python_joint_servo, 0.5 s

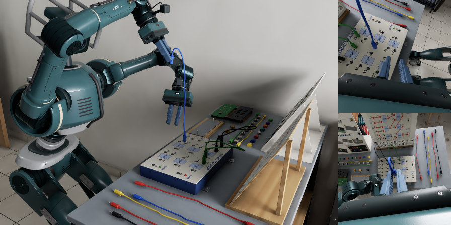R joints 145 14 -96 83 109 -94 73, 441 -22 404, 56 -5 -83, -9 -100 -1, 11. L joints 110 45 -104 106 130 -55 -44, 433 52 144, -4 -64 -77, -100 8 -1, 22. Torso joints 267. Base. Camera 742 -1000 600, -27 89 -36, 96 30 0
right.servo_j([2.529, 0.244, -1.674, 1.449, 1.906, -1.644, 1.268])
right.gripper.move(0.011)
left.servo_j([1.921, 0.778, -1.816, 1.853, 2.263, -0.959, -0.775])
left.gripper.move(0.022)
torso.move(0.267)
base.move(0.000, 0.000, 0.000)

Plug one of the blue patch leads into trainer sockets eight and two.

right.servo_j([2.499, 0.190, -1.669, 1.512, 1.888, -1.600, 1.379])
right.gripper.move(0.000)
